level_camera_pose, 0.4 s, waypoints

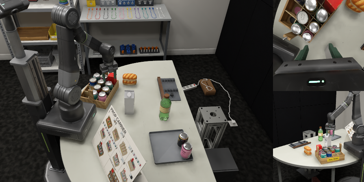R -170 950 1234, 0 100 1, 89 0 46, 68. Base. Camera 1184, 1 65 76, 100 -2 0
R458737559500600501589500546068 B500500500

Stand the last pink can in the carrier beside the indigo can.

R485736533500600500589500546071
